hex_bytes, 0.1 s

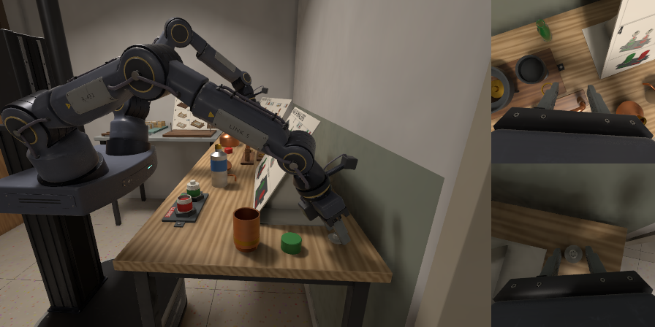R 206 313 472, 48 87 12, 24 0 -97, 45. L 61 179 1067, 36 91 -20, -48 0 -88, 53. Base. Camera 337, 0 30 95, 100 0 0

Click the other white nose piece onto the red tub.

8037FD7FF800800800EBD80080080080080080084A800800800
